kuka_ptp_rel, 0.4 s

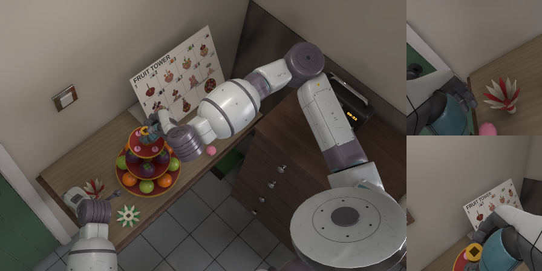R joints 128 25 -97 114 -120 94 -22, 720 55 352, 44 40 -81, 55 -83 -11, 26, tips 22 34 152, 30 79 154, 6 83 154. L joints 70 59 -52 108 42 -73 52, 746 336 101, 0 0 -100, -99 -14 0, 57, tips 22 -19 153, 30 -96 155, 5 -97 155. Torso joints 490. Base. Camera 193 463 1577, 28 -39 -88, -70 -71 9

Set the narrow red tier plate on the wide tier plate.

R: PTP_REL {A1 -2.81, A2 -0.23, A3 -2.07, A4 0.72, A5 -3.52, A6 -0.91, A7 2.16}
R: GRIP(11.6)
L: PTP_REL {A1 -0.05, A2 0.12, A3 0.07, A4 0.13, A5 -0.01, A6 0.13, A7 0.05}
